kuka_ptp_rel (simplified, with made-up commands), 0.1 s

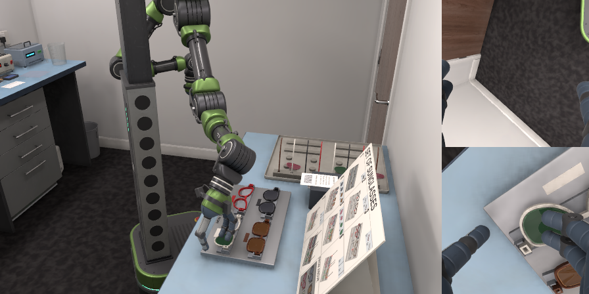R joints 95 40 54 -39 -72 -117, -48 -874 944, -6 -4 -100, 89 45 -8, 53, tips 0 -36 145, 12 35 146, -12 35 146. L joints -3 -46 143 0 -104 -12, 234 194 918, 51 -17 -84, -82 20 -54, 126, tips 0 75 145, 12 -74 147, -12 -74 147. Torso joints 690. Base. Camera -292 -1709 1652, 27 85 -44, 95 -31 -2

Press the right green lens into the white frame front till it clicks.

R: GRIP(54.0)
